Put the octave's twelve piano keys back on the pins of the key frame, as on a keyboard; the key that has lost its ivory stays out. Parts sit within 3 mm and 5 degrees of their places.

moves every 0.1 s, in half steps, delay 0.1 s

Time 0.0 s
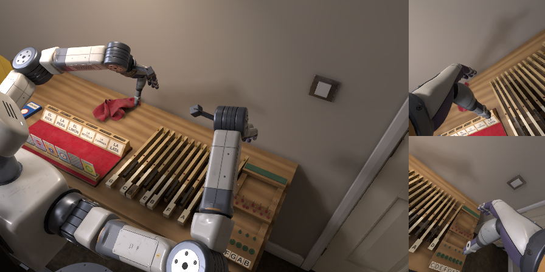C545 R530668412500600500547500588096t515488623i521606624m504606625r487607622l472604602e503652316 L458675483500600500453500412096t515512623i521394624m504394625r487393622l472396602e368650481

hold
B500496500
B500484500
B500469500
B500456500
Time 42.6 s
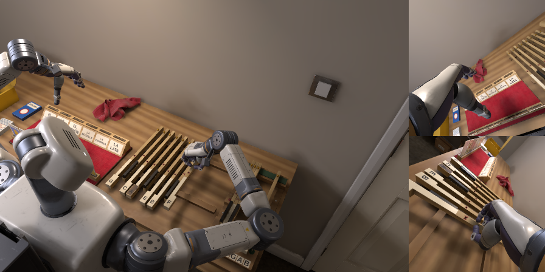C545 R502738452499600501412498547001t517534607i518558607m506543569r490541561l478540555e552704367 L391675479500600500453500412096t515512623i521394624m504394625r487393622l472396602e313675445

hold
hold
R511496495
R528490485
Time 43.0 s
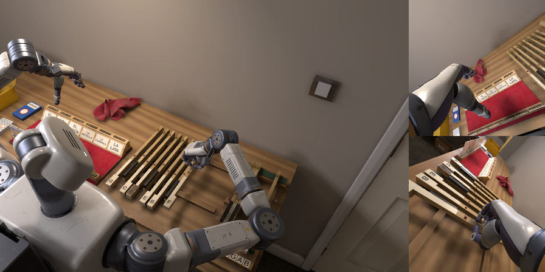C545 R502738452499600501412498547001t517534607i518558607m506543569r490541561l478540555e552703367 L391675479500600500453500412096t515512623i521394624m504394625r487393622l472396602e313675445

R553482472500500498500
R570478460499500494500
R581480455499502494500
R587484452499502494500
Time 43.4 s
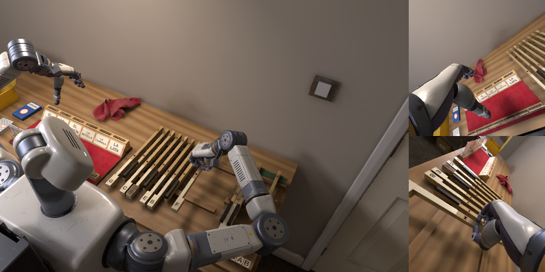C545 R511735447500600501412500547001t517534607i518558607m506543569r490541561l478540555e554702361 L391675480500600500453500412096t515512623i521394624m504394625r487393622l472396602e313675445

R589492452499500494500e517482438
R589496452501500494500e514484444
R589500452499502494500e512482442
R589500450499502494500e508488449
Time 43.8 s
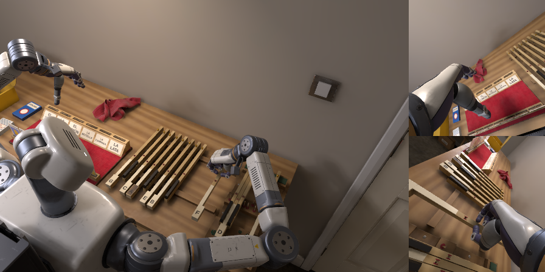C545 R529733438504600502412503548001t517534607i518558607m506543569r490541561l478540555e558699349 L391675480500600500453500412096t515512623i521394624m504394625r487393622l472396602e313675445

R591500452e505492455
R589500452t500503498i500498500e504492459
R582506457500500498500
R568508464
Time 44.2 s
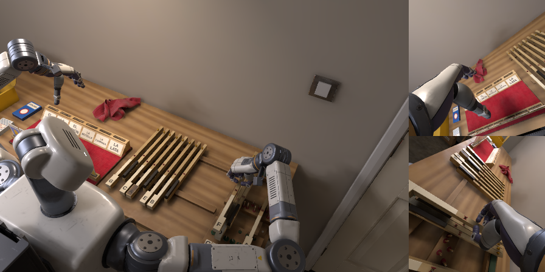C545 R547733428507600501413505549001t517534606i518558608m506543569r490541561l478540555e559697339 L391675479500600500453500412096t515512623i521394624m504394625r487393622l472396602e313675445

R544512477
R521512490
hold
hold
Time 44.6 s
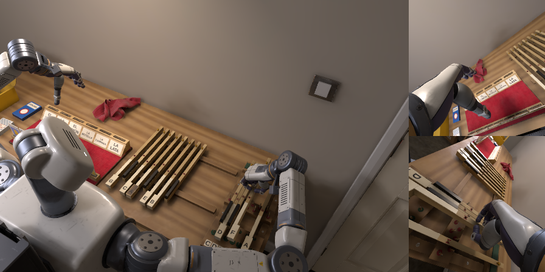C545 R557735423507600502413506549001t517535606i518558609m506543569r490541561l478540555e559696335 L391675479500600500453500412096t515512623i521394624m504394625r487393622l472396602e313675445

hold
R502498498503498508500
R502498498508498515500
R504500498510498519500
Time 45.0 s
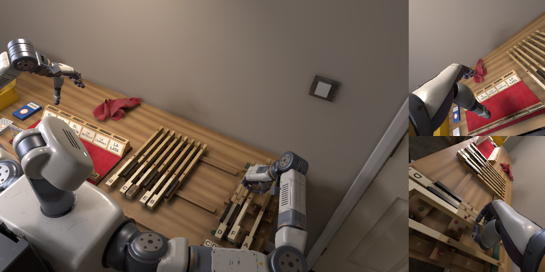C545 R557735423504600503412502548001t517535606i518558609m506543569r490541561l478540555e559697335 L391675479500600500453500412096t515512623i521394624m504394625r487393622l472396602e313675445

R502502498510498517500
R502506500505498511500
R500512500
R498520500500500502500
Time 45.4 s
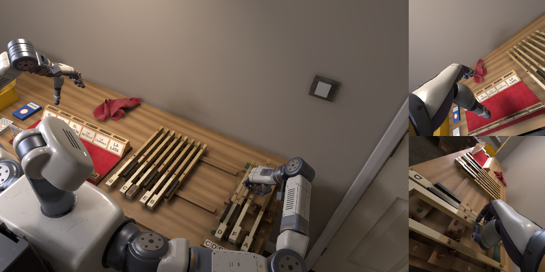C545 R558736422494600508412491547001t517535606i518558609m506543569r490541561l478540555e559698334 L391675479500600500453500412096t515512623i521394624m504394625r487393622l472396602e313675445

R498522500
R500524500
R500524500
R500522500
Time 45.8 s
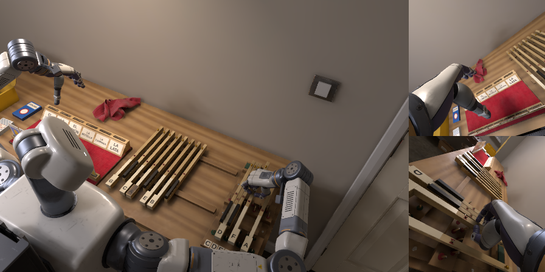C545 R557741423494599508412491547001t517535606i518558609m506543569r490541561l478540555e559700334 L391675479500600500453500412096t515512623i521394624m504394625r487393622l472396602e313675445

R500518500498500500500
R500514500
R500510500498500502500
hold
